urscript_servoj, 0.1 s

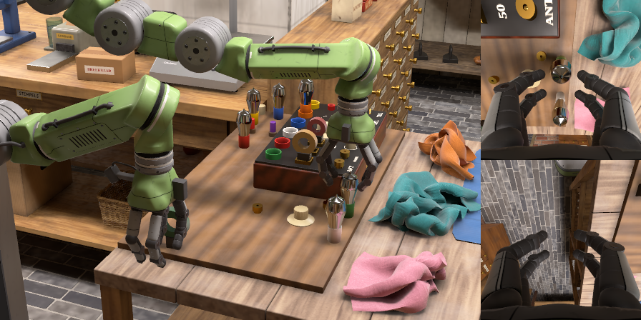R joints -2 -16 93 37 118 150 30, 503 -180 152, 0 0 -100, 0 100 0, 40, tips 18 -28 146, 18 28 146, -18 28 146, -18 -28 146. L joints 6 61 8 25 39 -117 -146, 705 262 113, 0 0 -100, 100 1 0, 49, tips 19 33 147, 18 -32 146, -18 -32 147, -18 33 146. Torso joints 744. Base. Camera 1036 -1121 821, -34 84 -43, 93 38 0
servoj([-0.0416, -0.2758, 1.6187, 0.6425, 2.0571, 2.6243, 0.5281]) # right
rq_move(175) # right
set_thumb([0.018, -0.028, 0.146]) # right
set_index([0.018, 0.028, 0.146]) # right
set_middle([-0.018, 0.028, 0.146]) # right
set_ring([-0.018, -0.028, 0.146]) # right
servoj([0.1016, 1.0721, 0.1455, 0.4441, 0.6806, -2.0411, -2.5491]) # left
rq_move(156) # left
set_thumb([0.019, 0.033, 0.147]) # left
set_index([0.018, -0.032, 0.146]) # left
set_middle([-0.018, -0.032, 0.147]) # left
set_ring([-0.018, 0.033, 0.146]) # left
set_torso([0.744])
set_base([0.000, 0.000, 0.0000])

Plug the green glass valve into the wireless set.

rq_move(174) # right
set_index([0.018, 0.028, 0.147]) # right
set_middle([-0.018, 0.028, 0.147]) # right
set_ring([-0.018, -0.028, 0.147]) # right
servoj([0.1022, 1.0816, 0.1133, 0.4414, 0.6582, -2.0006, -2.5707]) # left
set_middle([-0.018, -0.033, 0.147]) # left
set_base([0.000, 0.000, -0.0001])
